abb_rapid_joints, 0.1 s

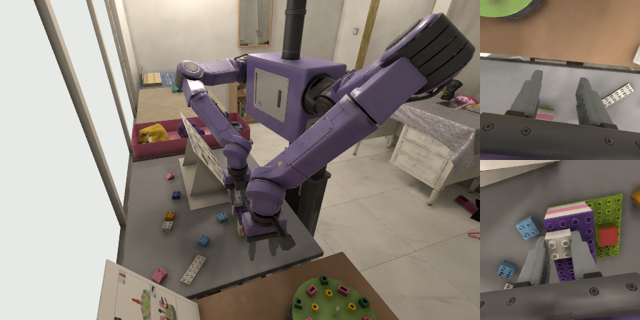R joints 95 -7 60 100 -71 -69 49, 308 95 92, 0 0 -100, -97 26 0, 30. L joints 152 49 -6 125 -63 -46 -57, 379 360 153, 0 0 -100, 97 -26 0, 47. Torso joints 828. Base. Camera 615 673 667, -41 -75 -53, -88 48 0
T_ROB_R: MoveAbsJ [95.3,-6.5,59.6,100.3,-71.5,-68.7,49.3], vmax, fine, tool0;
T_ROB_R: g_MoveTo 30.4;
T_ROB_L: MoveAbsJ [151.6,49.3,-5.5,124.5,-62.9,-46.1,-56.6], vmax, fine, tool0;
T_ROB_L: g_MoveTo 46.7;
Set_torso [828.0];
Set_base [0.0,0.0,0.0];

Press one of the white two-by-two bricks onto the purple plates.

T_ROB_R: MoveAbsJ [94.2,-7.1,58.7,99.2,-72.2,-68.1,48.9], vmax, fine, tool0;
T_ROB_R: g_MoveTo 20.6;
T_ROB_L: MoveAbsJ [151.5,49.4,-5.4,124.3,-62.6,-46.3,-56.8], vmax, fine, tool0;
